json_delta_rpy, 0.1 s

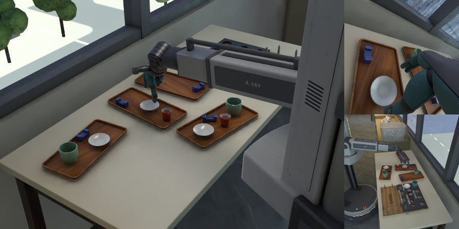R 711 162 901, 1 0 -100, 97 -26 1, 87, tips 15 -4 122, 24 98 121, 6 98 123, -9 31 78, -18 32 70. Base. Camera -565 811 1755, 72 -42 -56, -51 -86 -2

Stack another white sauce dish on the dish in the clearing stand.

{"arm": {"position": {"x": -1.0, "y": 2.1, "z": -4.9}}}
